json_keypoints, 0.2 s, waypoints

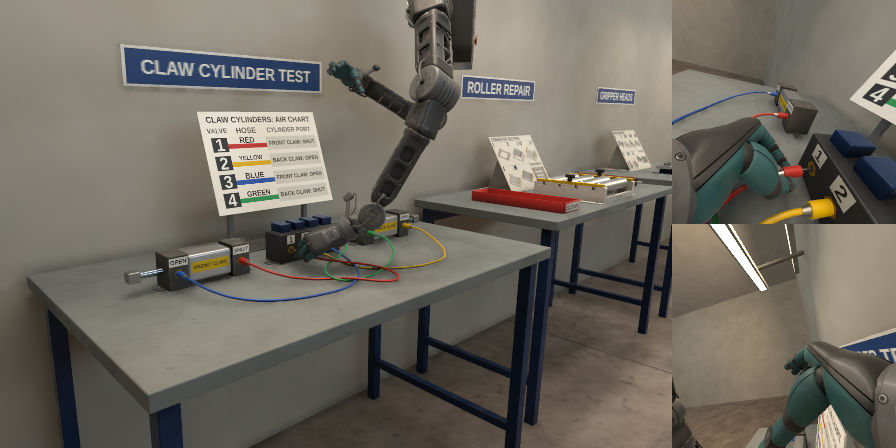R 300 118 520, -34 85 -41, 60 53 60, 96, tips 15 -12 123, 21 106 124, 4 106 125, -13 107 122. L 323 549 37, 66 -37 -65, -49 -87 0, 2, tips 15 -32 125, 17 -56 126, 6 -43 72, -10 -41 63. Base. Camera -112 1824 413, 25 -94 -21, -97 -26 1
{"right": {"points": [340.4, 16.4, 569.2, 265.1, 86.9, 484.9, 334.5, 148.7, 554.4], "thumb": [15.0, -12.1, 123.1], "index": [21.1, 105.7, 124.2], "middle": [4.0, 106.4, 125.3], "ring": [-12.5, 106.7, 121.6]}, "left": {"points": [244.5, 593.6, 115.5, 317.9, 538.8, 37.1, 328.9, 558.4, 37.0], "thumb": [15.1, -32.5, 124.6], "index": [16.7, -56.5, 125.9], "middle": [6.4, -43.5, 71.7], "ring": [-9.8, -40.7, 63.0]}, "base": [0.0, 0.0, 0.000]}

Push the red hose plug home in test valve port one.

{"right": {"points": [340.5, 16.5, 569.1, 265.2, 87.0, 484.7, 334.6, 148.8, 554.2], "thumb": [14.9, -12.0, 123.1], "index": [21.1, 105.6, 124.3], "middle": [3.9, 106.3, 125.3], "ring": [-12.6, 106.7, 121.6]}, "left": {"points": [248.8, 594.3, 120.3, 319.2, 540.8, 38.6, 329.4, 558.1, 38.6], "thumb": [16.0, -49.2, 119.7], "index": [18.4, -41.1, 119.9], "middle": [6.4, -43.5, 68.7], "ring": [-9.9, -40.7, 60.8]}}
